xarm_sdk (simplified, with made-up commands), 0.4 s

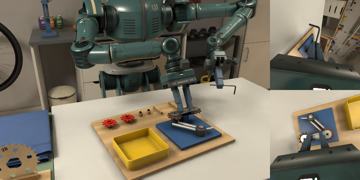R 563 -8 888, 49 7 -87, 14 -99 0, 27. L 515 160 926, 80 -35 -49, 45 -19 87, 3. Base. Camera 1187 -393 1271, -87 29 -41, 32 95 -1
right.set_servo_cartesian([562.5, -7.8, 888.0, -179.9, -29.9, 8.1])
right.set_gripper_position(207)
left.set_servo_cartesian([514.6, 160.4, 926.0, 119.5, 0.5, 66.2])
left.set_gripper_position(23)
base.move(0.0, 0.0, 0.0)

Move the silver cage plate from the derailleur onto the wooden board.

right.set_servo_cartesian([545.8, -13.0, 901.8, -179.8, -29.9, 8.1])
right.set_gripper_position(124)
left.set_servo_cartesian([514.6, 160.4, 926.1, 119.4, 0.5, 66.2])
left.set_gripper_position(3)
base.move(-0.1, -0.1, 0.0)
